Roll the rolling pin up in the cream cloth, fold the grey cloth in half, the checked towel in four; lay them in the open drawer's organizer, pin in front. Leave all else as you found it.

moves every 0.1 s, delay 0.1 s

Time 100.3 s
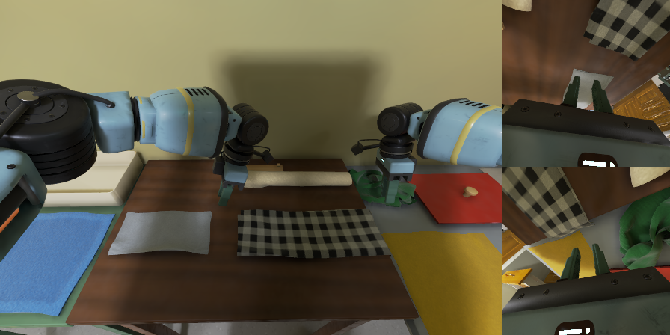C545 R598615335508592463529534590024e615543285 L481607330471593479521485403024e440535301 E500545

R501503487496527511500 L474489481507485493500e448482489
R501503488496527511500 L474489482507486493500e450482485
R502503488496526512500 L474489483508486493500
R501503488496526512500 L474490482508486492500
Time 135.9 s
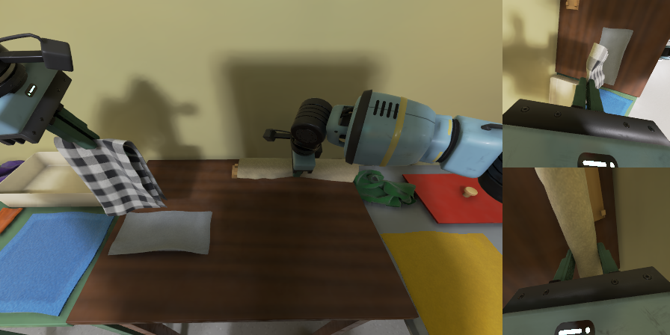C545 R536605359506591541504459591041e597544296 L433553321513593534500534406004e368530259 E500545

R486482497528504497500
R486484498528504497500
R486484497528504496500
R487484497528503496500e479504507
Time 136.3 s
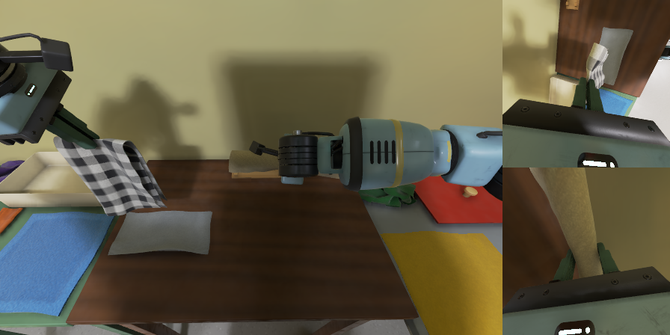C545 R530597357513566574506425566041e595544297 L433553321513593534500534406004e368530259 E500545

R487483496528503497500e475505507
R487483496527504497500e472508507
R487485495526504497500e469509507
R489487495523503497500e474509505
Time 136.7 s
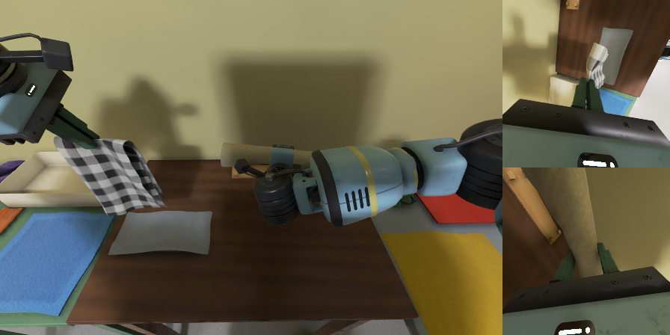C545 R524590355520531593504405530041e585546300 L433553321513593534500535406004e368530259 E500545

R492489496517502498500e481506503
R495493498510501499500
R499498499504501499500
R500499500
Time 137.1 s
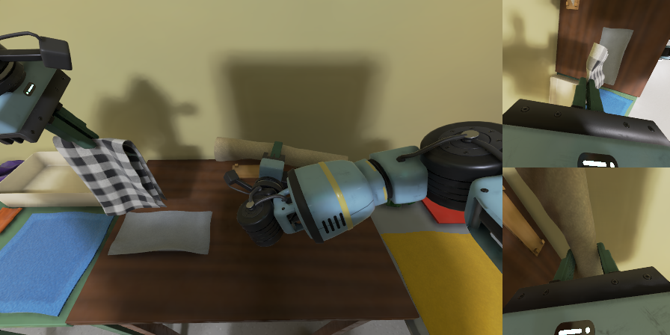C545 R520586353523505597501400505041e576549301 L433553321513593534500534406004e368530258 E500545

hold
hold
hold
B496499497
B483499487
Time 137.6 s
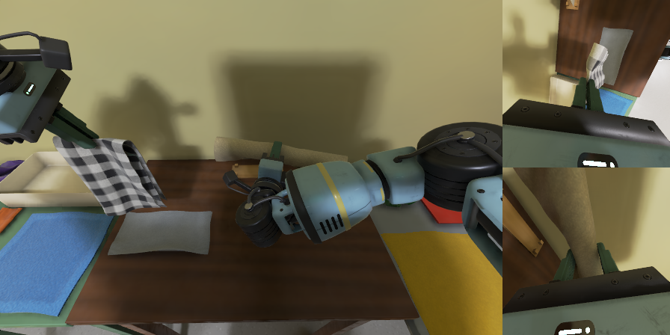C545 R520586353524504597501400504041e576549301 L433553321513593534500534406004e368530258 E500545

R501499498501500500500 B468498475
B455498465
B450497463
B454497465
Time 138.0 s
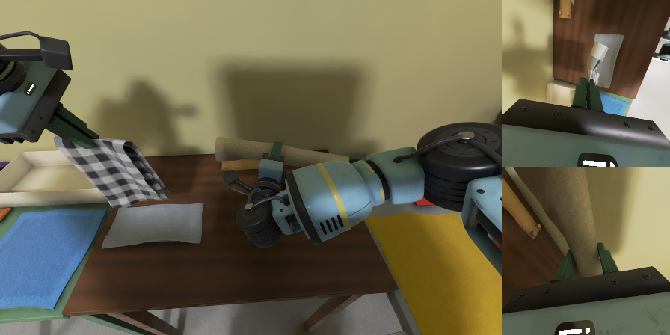C545 R520586353524504597501400504041e577549297 L433553321513593534500534406004e369530258 E500545

R499500501 B466498474
B483499486
B497500494
B504499494
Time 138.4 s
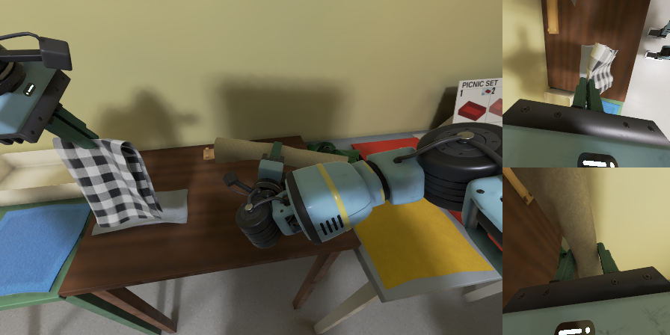C544 R520585354524503597501400503041e575549302 L433552321513593535500535406004e368530260 E500545

B504496488
B504493480
B504491473
B505490467
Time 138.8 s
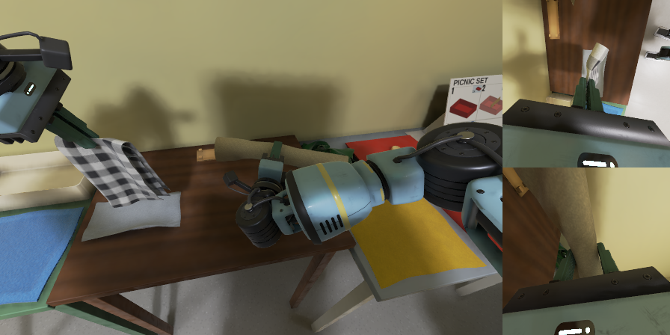C545 R520586353524504597501400504041e576549301 L433553321513593534500534406004e369530259 E500545

B506488461
B507486455
B507485450
B508483445
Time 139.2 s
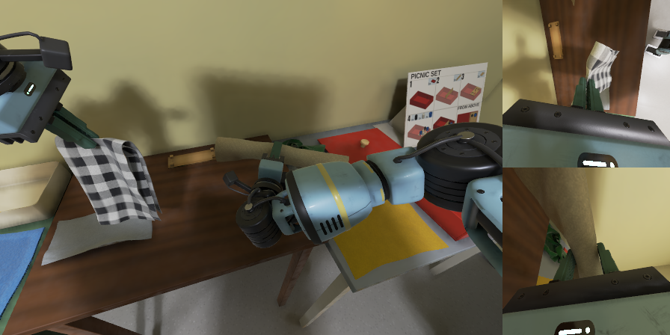C545 R520586353524504597501400504041e576549301 L433553321513593534500534406004e369530258 E500545

B509481440
B510480435
B511479431
B511478428
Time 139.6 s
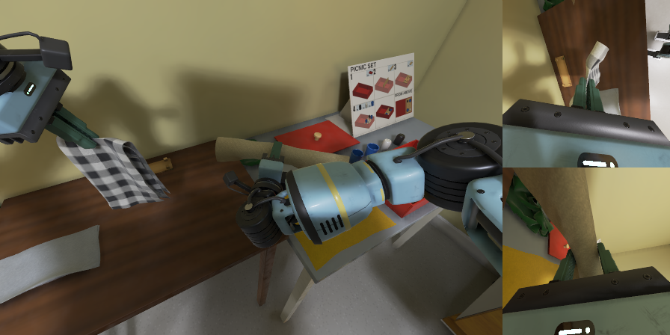C545 R520586353524504597501400504041e576549301 L433553321513593534500534406004e369530258 E500545

B511476425
B512475422
B512475419
B512474416
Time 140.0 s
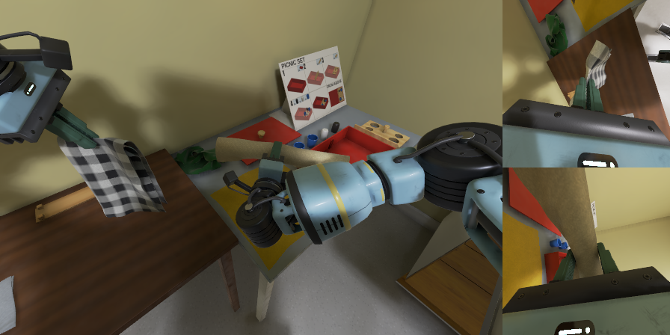C545 R520586353524504597501400504041e576549301 L433553321513593534500534406004e369530259 E500545

B513474416
B513473415
B513473414
B513473414
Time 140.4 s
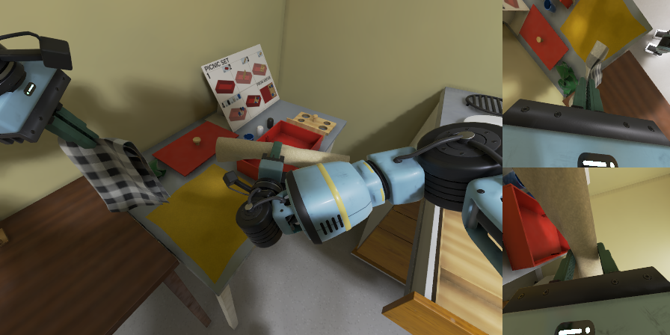C545 R520586353524504597501400504041e576549301 L433553321513593534500534406004e369530258 E500545

B512474415
B512474417
B512474418
B512475420
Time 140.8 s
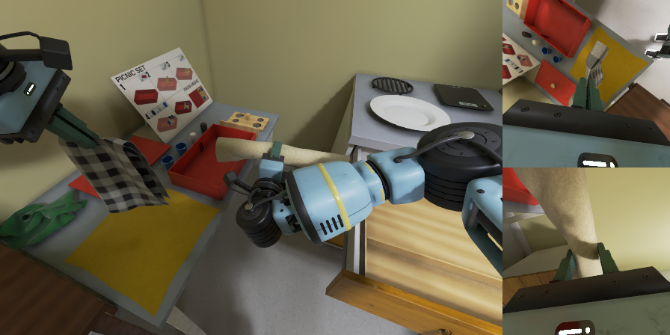C545 R520586353524504597501400504041e576549301 L433553321513593534500534406004e369530258 E500545

B512476423
B511477425
B511478429
B510479432
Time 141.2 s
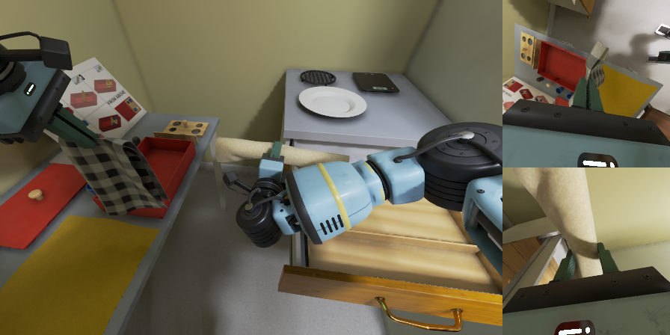C545 R520586353524504597501400504041e576549301 L433553321513593534500534406004e368530258 E500545

B510480437
B509482442
B508484447
B508485452
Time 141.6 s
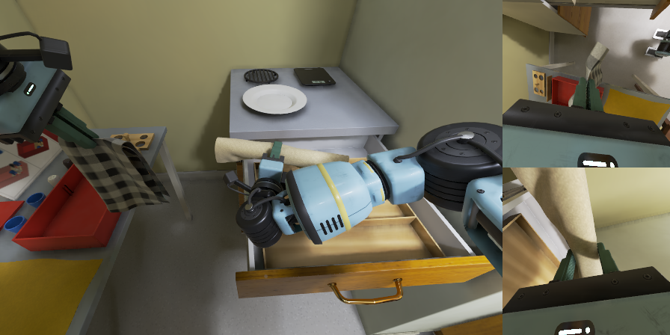C545 R520586353524504597501400504041e575549301 L433553321513593534500534406004e368530258 E500545

B507487458
B506489463
B505491469
B504493476
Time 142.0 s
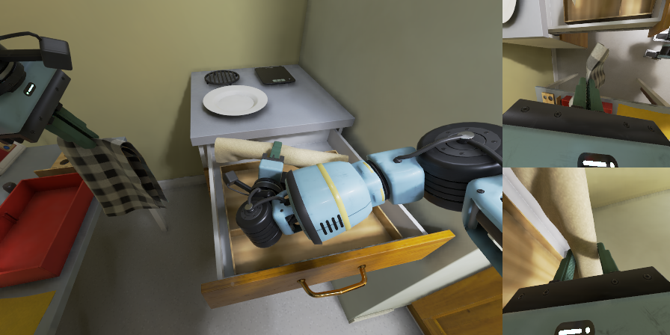C545 R520586353524504597501400504041e575549301 L433553321513593534500534406004e368530258 E500545

B503495483
B502496489
hold
hold
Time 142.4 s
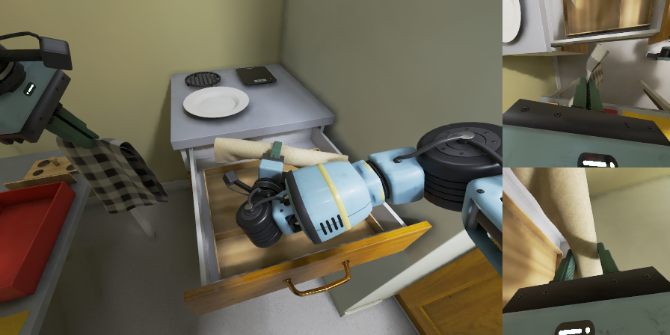C545 R520586353524504597501400504041e576549301 L433553321513593534500534406004e368530258 E500545

hold
hold
hold
hold
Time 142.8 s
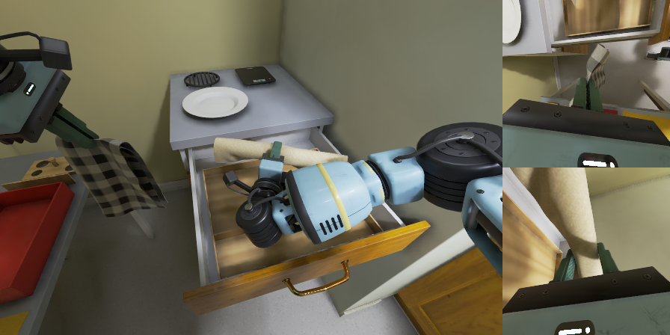C545 R520586353524504597501400504041e576549301 L433553321513593534500535406004e369530259 E500545

hold
hold
hold
hold
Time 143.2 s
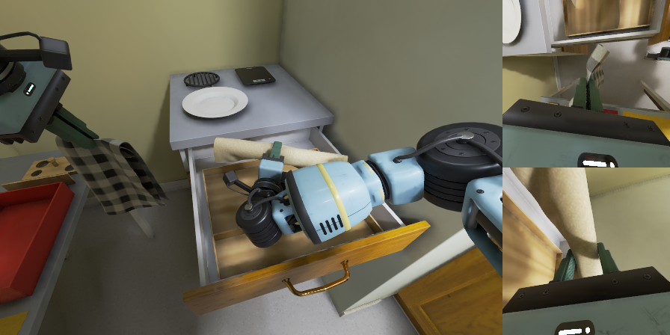C545 R520586353524504597501400504041e576549301 L433553321513593534500535406004e368530258 E500545

hold
hold
hold
hold
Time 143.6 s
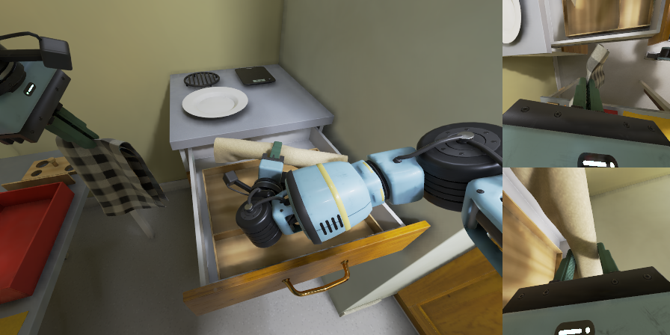C545 R520586353524504597501400504041e576549301 L433553321513593534500534406004e368530258 E500545

hold
hold
hold
hold
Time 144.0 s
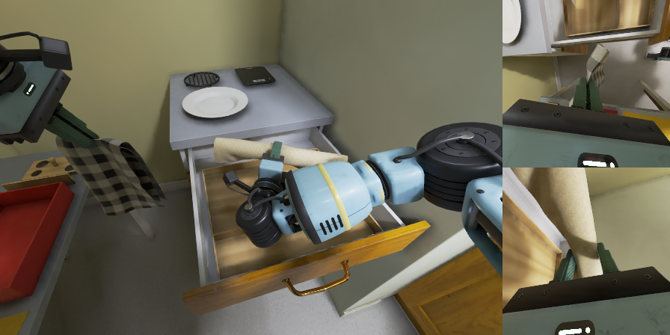C545 R520586353524504597501400504041e576549301 L433553321513593534500535406004e368530258 E500545

hold
R502502496496498500500
R504506492490497500500
R506511487484495501500
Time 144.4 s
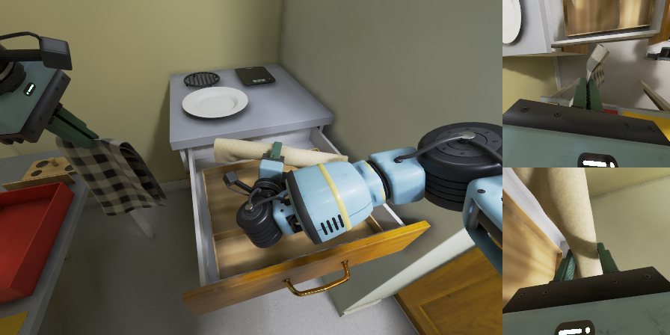C545 R520586353523506597501400506041e577549301 L433553321513593534500534406004e368530258 E500545

R508515482478492501500
R509516479475491501500e533490492
R510516478475491501500e532488491
R510516477475491501500e530488490
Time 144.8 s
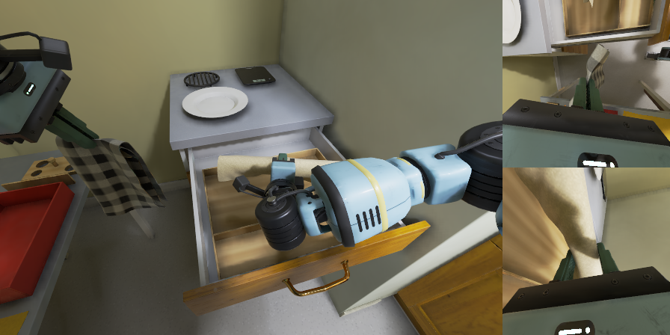C545 R524592346513535593500407536041e588546298 L433553321513593534500535406004e368530258 E500545

R510516476474491501500
R510514476474492502500
R510516475474492501500
R509519477475491500500
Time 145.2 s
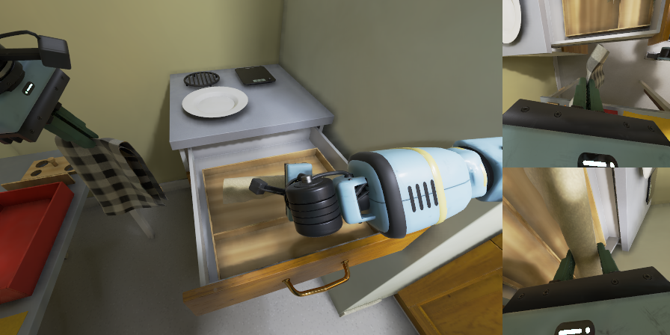C545 R528599335501568573495427568041e602542293 L433553320513593534500535406004e368529258 E500545

R509523480475491500500
R509532486475491499500
R509540492475491497500e499508500
R508544495477491495500e493511504
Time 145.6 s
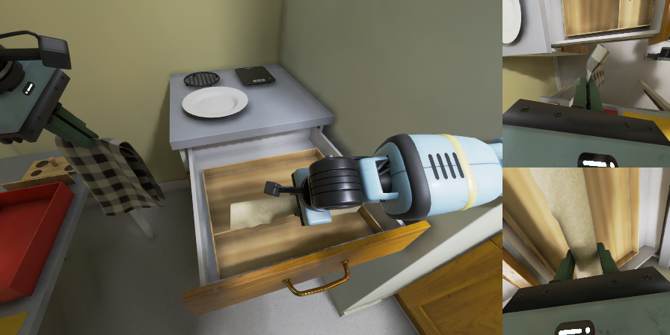C545 R532609327493590543484457589041e609542290 L433553321513593534500535406004e368530259 E500545

R506543497481493496500e488516506
R504539495486496497500e488518506
R503531494490498497500e489515505
R503525491491499497500e492513503
